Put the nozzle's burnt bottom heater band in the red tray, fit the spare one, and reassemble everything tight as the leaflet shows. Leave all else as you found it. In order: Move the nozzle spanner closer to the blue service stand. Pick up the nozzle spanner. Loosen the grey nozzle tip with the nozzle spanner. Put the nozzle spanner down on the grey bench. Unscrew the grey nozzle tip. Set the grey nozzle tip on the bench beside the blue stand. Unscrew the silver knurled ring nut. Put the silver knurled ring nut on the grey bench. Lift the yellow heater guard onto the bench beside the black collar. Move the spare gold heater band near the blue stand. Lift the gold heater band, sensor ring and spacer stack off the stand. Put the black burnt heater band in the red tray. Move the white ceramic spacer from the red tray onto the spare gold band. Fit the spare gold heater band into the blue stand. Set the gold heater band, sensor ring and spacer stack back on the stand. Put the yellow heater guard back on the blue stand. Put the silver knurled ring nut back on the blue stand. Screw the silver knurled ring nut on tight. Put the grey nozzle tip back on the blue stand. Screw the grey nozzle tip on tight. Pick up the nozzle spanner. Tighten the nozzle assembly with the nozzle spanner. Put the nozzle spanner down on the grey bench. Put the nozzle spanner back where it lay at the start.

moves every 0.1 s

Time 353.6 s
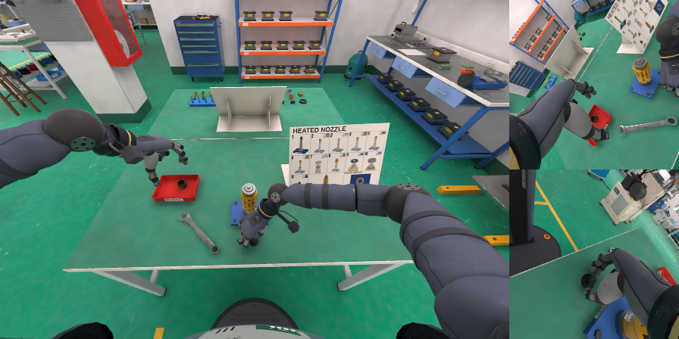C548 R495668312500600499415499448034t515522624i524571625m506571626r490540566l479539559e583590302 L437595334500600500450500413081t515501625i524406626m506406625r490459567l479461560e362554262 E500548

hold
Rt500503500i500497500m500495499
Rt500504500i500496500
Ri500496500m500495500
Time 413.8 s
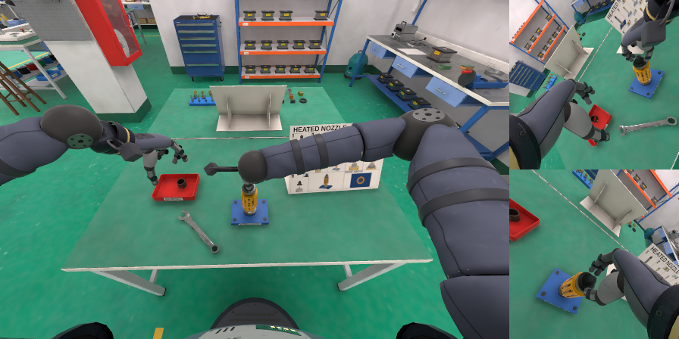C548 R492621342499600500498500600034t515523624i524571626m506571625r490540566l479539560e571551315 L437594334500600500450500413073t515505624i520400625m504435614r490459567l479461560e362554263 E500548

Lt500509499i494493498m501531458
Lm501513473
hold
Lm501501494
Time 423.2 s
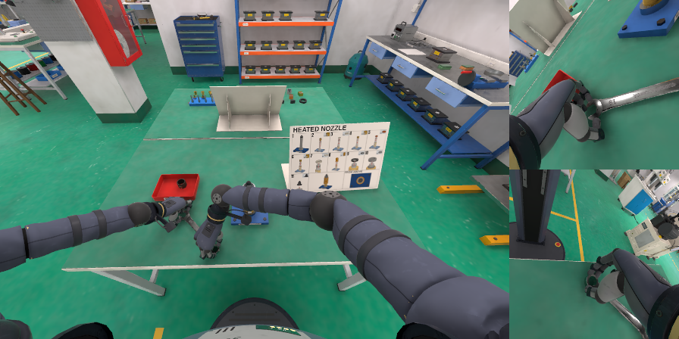C548 R461668304500600500447500415021t515528624i524562626m506564625r490540564l479539558e542598303 L423672338501600503455504411024t516480606i517427607m507456568r491460560l479460554e368580266 E500548

Rt503526491i498486495m499487495r500500497l501501497 Lm500500497r500500497l500499498
Rr500500497
Rr500500497l500500498 Li502514495m500499497r499499498l500499498
Rm500487494r500500497l500500498
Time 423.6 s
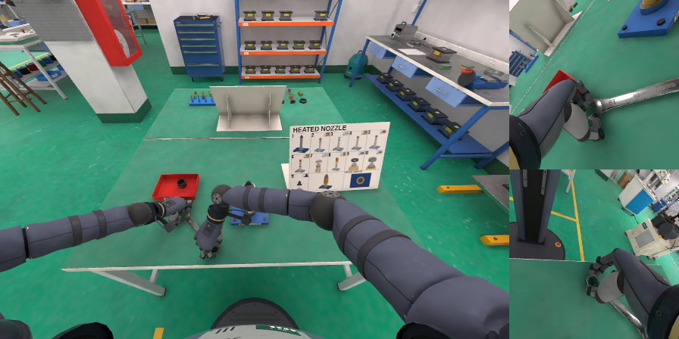C548 R461668304500600500447500415019t515528624i525561625m506564625r490540561l479540555e542598303 L423672338501600503455504411024t516480606i517427607m507456565r491460558l479459552e368580266 E500548

L500501500
R500499501i497488496r500501497l500501498 L500499500r500499499l500499499
R500498501 L500496500
R500495500 L500493500
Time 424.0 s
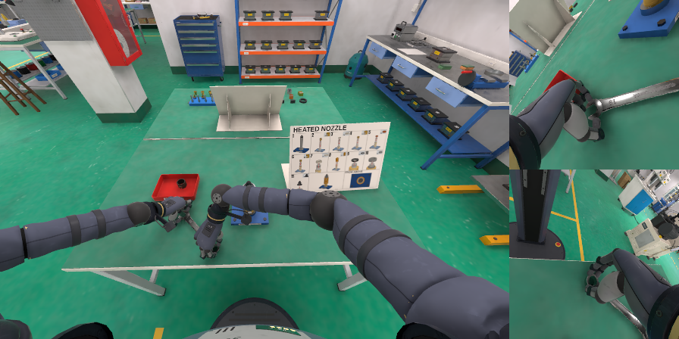C548 R461667304500600499447500415019t515528624i525561625m506564625r490541557l479540552e542598303 L423671338501600503455504411024t516480607i517427607m507455563r490458556l478458551e368579265 E500548

R500493499r499501499l500501499 L501491500
R500492500 L501490499
R500492500 L500491500
Rr500502499l500501499 L500494500
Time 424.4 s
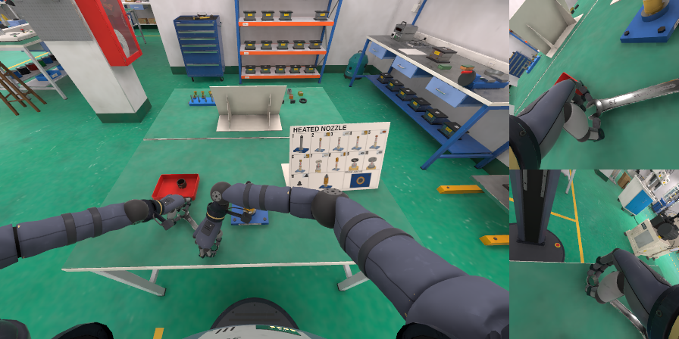C548 R461664304500600500447500415019t515528624i525561625m506564625r490542557l478541552e543597304 L423668338502600503455504411024t515480607i517427607m507455563r490458556l478458551e367577265 E500548

R500498500
hold
hold
R500489500 L500490500
R500478500 L500478500
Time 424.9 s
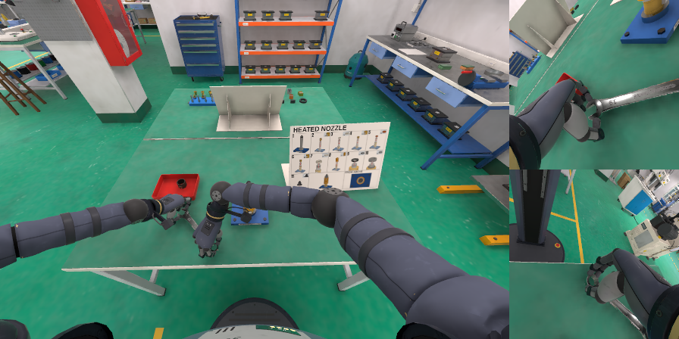C548 R461663303500600499447500415019t515528624i525561625m506564625r490543556l478542551e544596305 L423666338502600503455504411024t515480607i517427607m507455563r490458556l478458551e366576264 E500548

R500468500 L501468500
R501464499 L501463499
R500461500e506480511 L501461499
R500460500 L500461499
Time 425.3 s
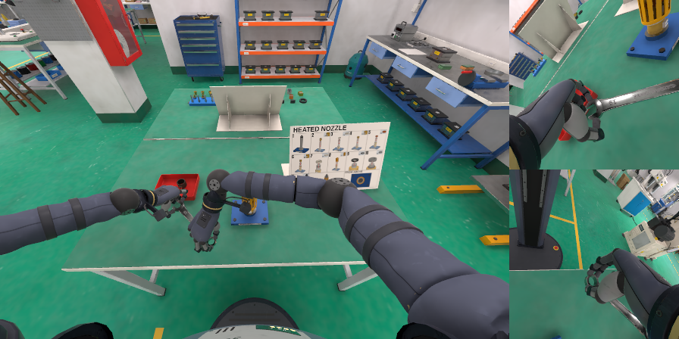C548 R461648304500600500447500415019t515528624i525561625m506564625r490543556l478542551e546590309 L423651338501600504455504411024t515480607i517427607m507455563r490458556l478458551e363569261 E500548

R500460500 L500460500
R500460500 L500460500
R500461500 L501460500
R500460500 L501460500
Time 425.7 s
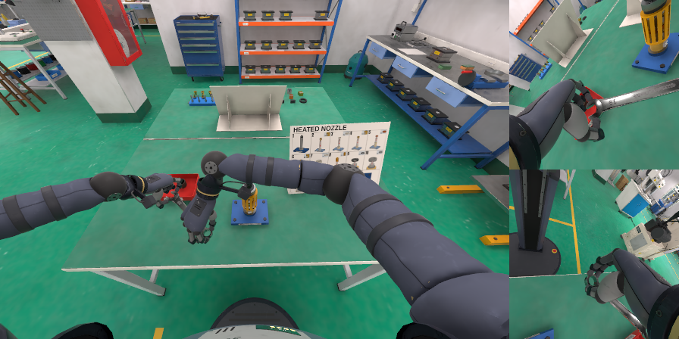C548 R461631304500600500447500415019t515528624i525561625m506564625r490543556l478542551e548582312 L423634338501600504455504411024t515480607i517427607m507455563r490458556l478458551e361563257 E500548

R501461500e501479507 L501461500
R503463501e501478507 L502463500
R508467503500498500500 L506467500500498500500
R514473505500497500500 L512473501500497500500e500493505
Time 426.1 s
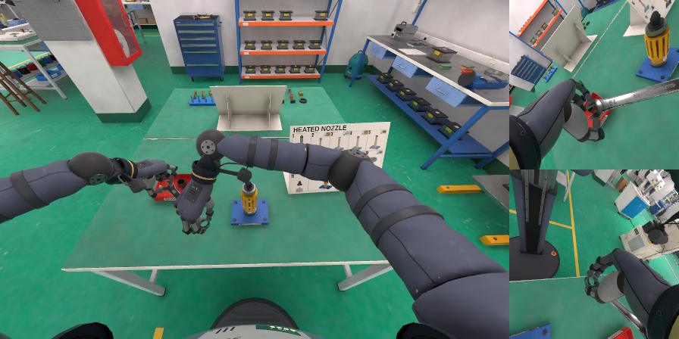C548 R463615304500600500448500414019t515528624i525561625m506564625r490543556l478542551e549574315 L424619338502600504456504410024t516480607i517427607m507455563r490458556l478458551e360559255 E500548

R523481508499496500500 L519480502500496500500
R531488510499494500500 L524487502499494500500
R538494513500493500500 L530494502499493500500
R542498514500492500500 L533498503500492500500
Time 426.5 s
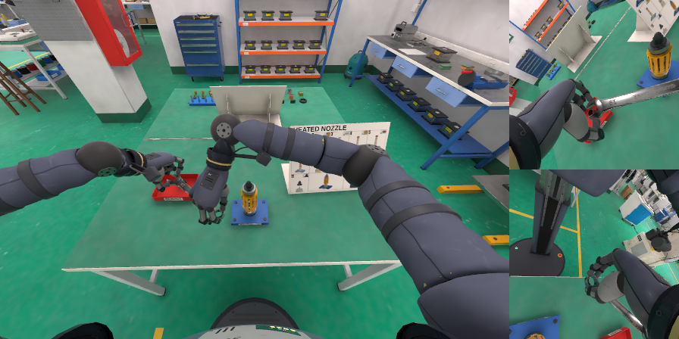C548 R475609308500600500455500411019t515528624i525561625m506564625r490543556l478542551e558572315 L434613339501600503464503407024t515480607i517427607m507455563r490458556l478458551e363559263 E500548

R543500515499492500500e530498497 L535500503500492500500
R543500515499492500500e530497496 L535499503500492501500
R543500515500491500500e527496496 L536499502500492501500
R543500515500491500500 L536499502500492500500
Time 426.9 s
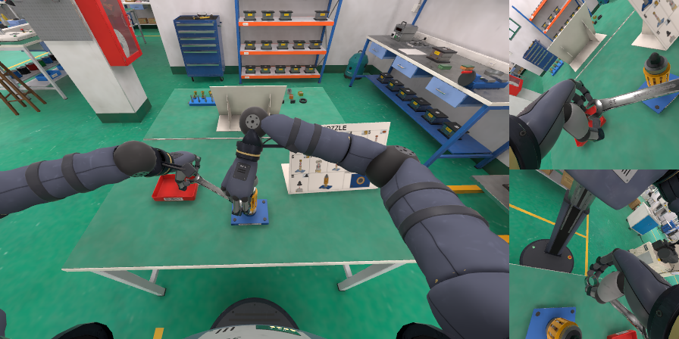C548 R493609314499600499467499406019t515528624i525561625m506564625r490543556l478542551e570571313 L449613340500600503475503403024t515480607i517427607m507455563r490458556l478458551e370562278 E500548

R543500515500492499500 L536500502500492500500e526505536
R542500515500492499500 L535500502500492500500e529505535
R542500515500492500500e523490494 L535499502500492500500e533505535
R542500515499491500500e523483495 L536500501500491500500e535505533
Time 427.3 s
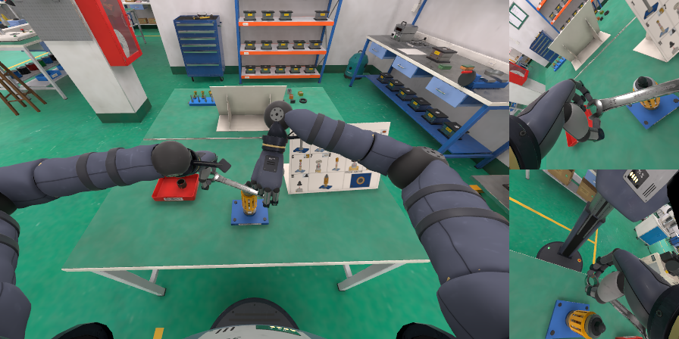C548 R511609321499600499478499402019t515528624i524561625m506564625r490543556l478542551e581569311 L464613341500600503487503401024t516480607i517427607m507455563r490458556l478458551e382565293 E500548

R542500515499491499500e521477495 L536499501500491500500
R541500516500492499500e520476494 L536499501500492500500
R541500515500492500500e518476494 L536499502500492501500
R541500515500492500500e517477493 L537500501500492501500
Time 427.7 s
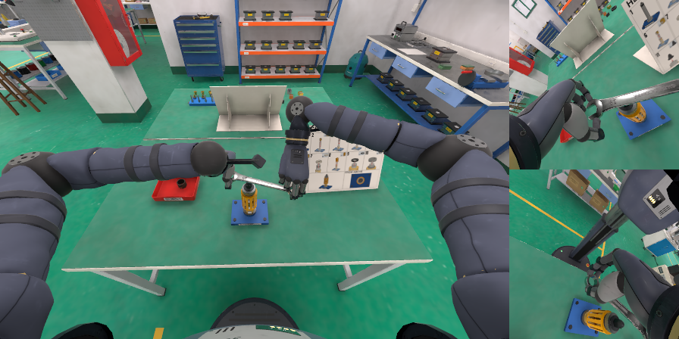C548 R526610327500600498489498401019t515528624i524561625m506564625r490543556l478542551e590559308 L477613341500600502498502400024t516480607i517427607m507455563r490458556l478458551e399567305 E500548

R541499516500492499500t504526491m499486494e513477495 L537500501500492500500
R540499516500492499500e510478494 L537499501500492500500
R539499516500491500500e508479495 L537499501500491500500t502485495i502513496r500499500
R539501515499491500500e506481495 L536501501500492500500
